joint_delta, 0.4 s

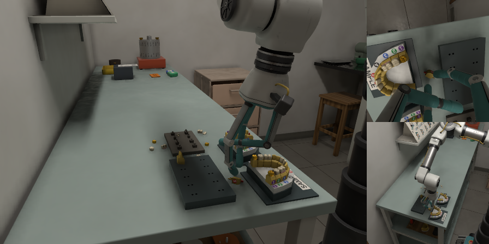R joints 106 0 -123 98 -86 62 -51, 418 86 36, 14 -10 -99, 80 -58 17, 47, tips 0 53 154, 16 9 200, -15 9 200. Torso joints 402. Base. Camera 606 518 311, -15 -92 -36, -99 16 -1

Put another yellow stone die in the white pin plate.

R484492490489488491504499t500501500i500500500m500500500 B500500500
